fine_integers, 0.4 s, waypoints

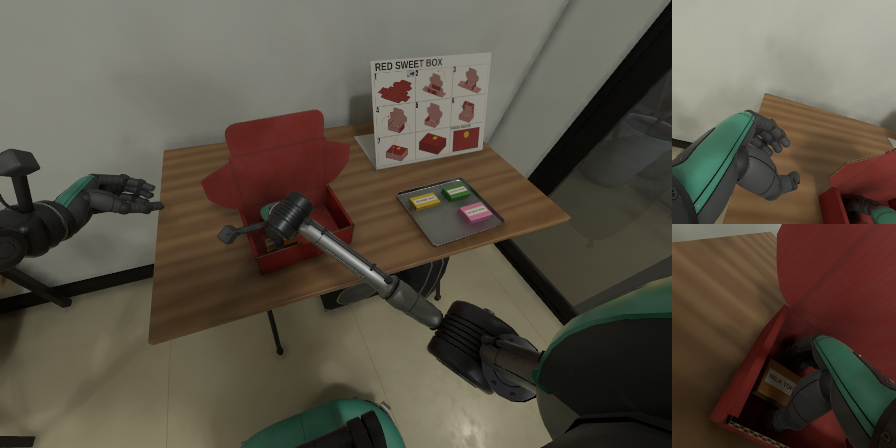R 542 -46 722, 1 0 -100, 100 9 1, 74, tips 15 2 125, 21 91 126, 4 91 125, -13 92 122, -28 99 105. L 591 162 873, 28 -76 -59, -93 -36 2, 36, tips 15 -21 124, 21 -72 125, 4 -72 125, -12 -73 122, -28 -75 109. Base. Head -20 41. Camera 153 -28 1245, 58 -25 -77, -33 -94 6
54221,-4559,72175,21198,23144,64,7402,1460,180,12459,2136,9066,12557,393,9098,12547,-1256,9184,12178,-2782,9948,10495,59133,16248,87294,19960,-13595,9915,3554,1488,-2146,12427,2091,-7195,12505,440,-7206,12524,-1237,-7323,12193,-2780,-7483,10943,0,0,0,-3412,7223

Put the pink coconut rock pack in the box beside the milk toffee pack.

54131,-5534,79489,21329,23079,-82,7414,1466,174,12459,2131,9088,12554,398,9121,12548,-1250,9234,12170,-2776,9376,10810,59132,16246,87291,19960,-13596,9915,3576,1526,-2200,12430,2093,-7196,12552,440,-7239,12531,-1233,-7318,12197,-2790,-7485,10941,-4,1,1,-3409,7223
